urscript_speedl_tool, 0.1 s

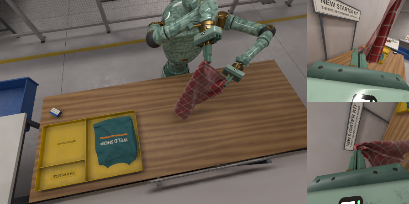R 219 517 438, 1 42 -91, -53 78 35, 2. L 394 764 467, -66 4 -75, -75 2 66, 2. Base. Camera 1137, -2 91 42, 100 3 0

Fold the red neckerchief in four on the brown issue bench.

speedl(in_tool([-0.003, 0.047, -0.013, 0.16, -0.20, -0.52]), a=5) # right
rq_move(255) # right
speedl(in_tool([0.066, -0.021, -0.095, -0.45, -0.20, 0.10]), a=5) # left
rq_move(254) # left
set_base([0.000, 0.000, 0.00])
